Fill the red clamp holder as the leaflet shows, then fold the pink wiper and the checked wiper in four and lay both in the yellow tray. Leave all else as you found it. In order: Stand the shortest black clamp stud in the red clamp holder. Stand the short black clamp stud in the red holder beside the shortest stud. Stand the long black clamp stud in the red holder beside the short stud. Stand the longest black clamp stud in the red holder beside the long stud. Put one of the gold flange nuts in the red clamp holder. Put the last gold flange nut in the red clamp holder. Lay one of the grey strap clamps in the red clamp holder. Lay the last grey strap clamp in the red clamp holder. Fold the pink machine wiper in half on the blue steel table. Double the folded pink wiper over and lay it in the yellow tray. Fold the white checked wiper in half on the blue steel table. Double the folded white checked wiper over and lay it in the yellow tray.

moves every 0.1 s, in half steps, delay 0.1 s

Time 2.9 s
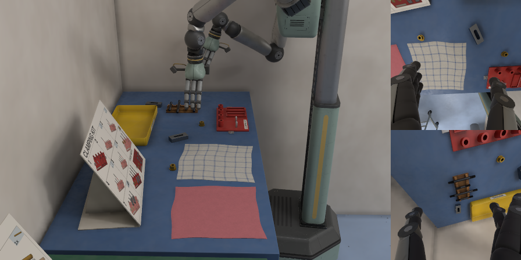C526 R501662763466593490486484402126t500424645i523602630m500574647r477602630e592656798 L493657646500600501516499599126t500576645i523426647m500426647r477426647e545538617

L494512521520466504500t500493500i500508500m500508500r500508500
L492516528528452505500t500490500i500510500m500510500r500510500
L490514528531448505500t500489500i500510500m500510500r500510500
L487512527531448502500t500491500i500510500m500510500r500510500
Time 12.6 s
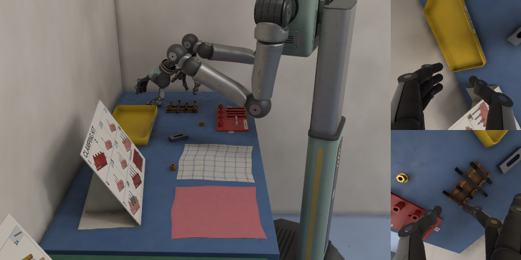C526 R483683742498599511437490577038t500465645i523603629m500521647r477603629e570646745 L443661663444580522565559452049t500534645i523467647m500467647r477467647e552657625

R483524520493558492500m500499500
R485522519493558492500t500506498i500499501m500490497r500499501
R486520517495560491500t500501500i500500499m500499500r500500499
R489518518495558491500t500503500
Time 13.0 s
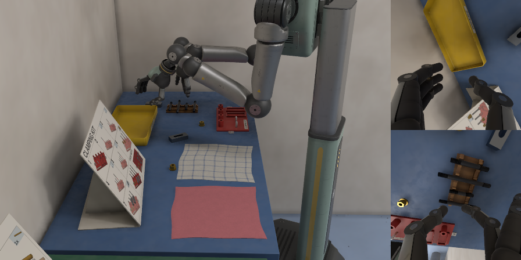C526 R479689746507600504478498597023t500476645i523603629m500517646r477603629e562642741 L443661663444580522565559452049t500534645i523467647m500467647r477467647e552657625

R492514518498558491500t500503501i500501499r500501499
R495514518499560493500t500502500
R496512517501558492500t500506498i500501499m500490496r500501499
R499510514501558492500t500502500i500503497m500501500r500503497
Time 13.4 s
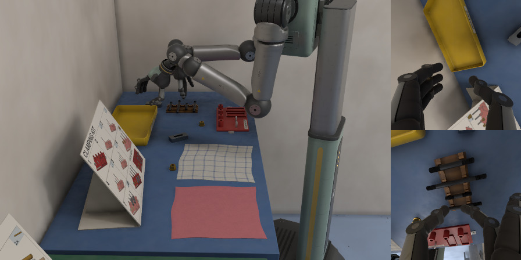C526 R477693750514599496523501597021t500478645i523600631m500517646r477600631e554636739 L443661663444580522565559452049t500534645i523467647m500467647r477467647e552657625

R500506516501558492500
R503506516499558490500
R506506513498558491500
R509504516498558491500
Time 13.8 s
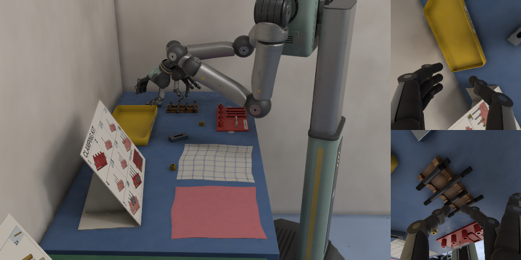C526 R476695753518598488563498578018t500480645i523600632m500517646r477600632e547630738 L443661663444580522565559452049t500534645i523467647m500467647r477467647e552657625

R510502518496558493500
R510500518493560492500
R509498519491558492500
R508498522491558492500
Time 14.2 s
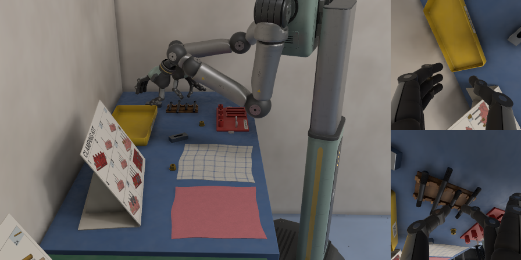C526 R478696757516596477591495542019t500480645i523600632m500518646r477600632e544627740 L443661663444580522565559452049t500534645i523467647m500467647r477467647e552657625

R510498521489556491500
R510498515489552491500
R507498508495532494500
hold
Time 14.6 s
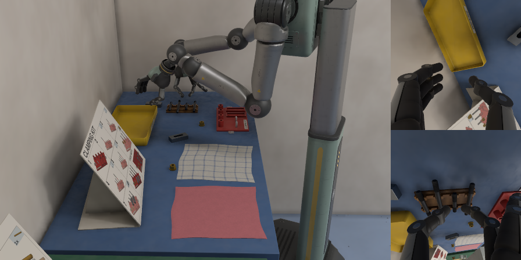C526 R479696760509592463600491501019t500480645i523600632m500518646r477600632e542623743 L443661663444580522565559452049t500534645i523467647m500467647r477467647e552657625

R503496500500502500500
hold
hold
hold
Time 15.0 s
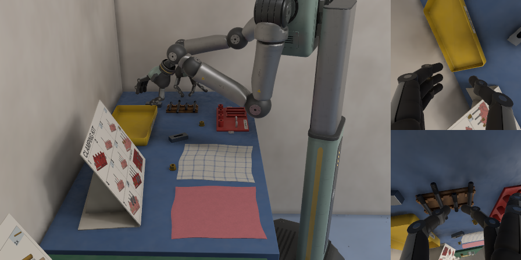C526 R479696761508592462599490496019t500480645i523600632m500518646r477600632e541623743 L443661663444580522565559452049t500534645i523467647m500467647r477467647e552657625

hold
hold
R506496498
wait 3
R502512487500498500500
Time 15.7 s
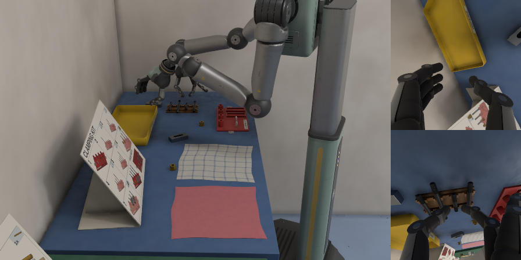C526 R479696761508592462599490496019t500480645i523600632m500518646r477600632e542623743 L443661663444580522565559452049t500534645i523467647m500467647r477467647e552657625

R502526475
R502530472500498500500
R504528478
R504528480
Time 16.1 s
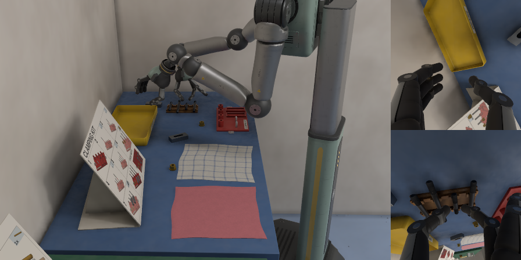C526 R479701757509592462599489497019t500480645i523600632m500518646r477600632e541624740 L443661663444580522565559452049t500534645i523467647m500467647r477467647e552657625

R505526488
R505516493
R505506496
hold
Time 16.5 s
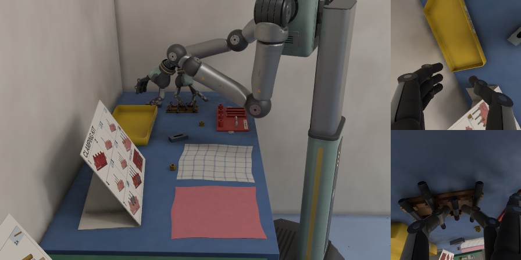C526 R479707754509592462599489497019t500480645i523600632m500518646r477600632e541624738 L443661663444580522565559452049t500534645i523467647m500467647r477467647e552657625

hold
Rt500501500i500503497m500499500r500503497
Rt500505500m500496500
hold
Rm500496500
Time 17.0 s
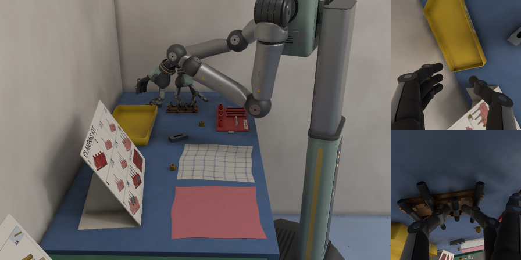C526 R479707754509592462599489497017t500481645i523599632m500517646r477599632e541624738 L443661663444580522565559452049t500534645i523467647m500467647r477467647e552657625

Rt500505500m500496500
Rm500496500
Rt500505500m500496500
Rt500504498i500503497m500494497r500503497
Rt500511494i500501499m500482491r500501499
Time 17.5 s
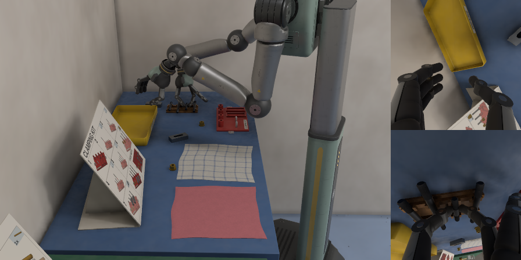C526 R479707754509592462599489497009t500486645i523599632m500513647r477599632e541624738 L443661663444580522565559452049t500534645i523467647m500467647r477467647e552657625

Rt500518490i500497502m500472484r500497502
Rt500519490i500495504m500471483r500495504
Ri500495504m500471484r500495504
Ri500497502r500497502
